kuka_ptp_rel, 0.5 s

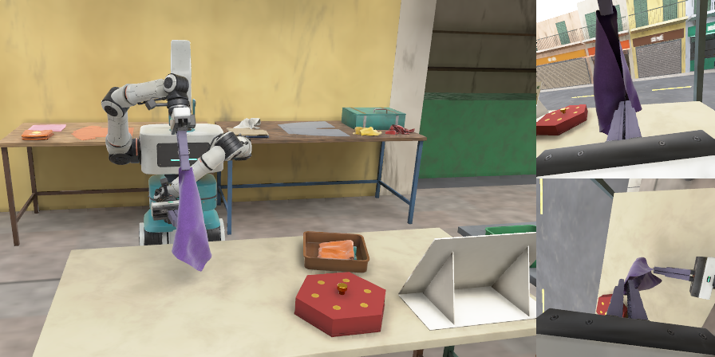R joints 139 1 -118 51 -54 81 129, 598 -26 1195, 46 6 -88, -88 -6 -47, 8. L joints 108 -15 -126 98 31 -103 133, 566 -40 988, 99 16 -4, 16 -99 0, 2. Torso joints 286. Base. Camera 2008 -117 1606, -93 23 -30, 23 97 4

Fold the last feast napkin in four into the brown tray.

R: GRIP(5.0)
L: GRIP(1.4)
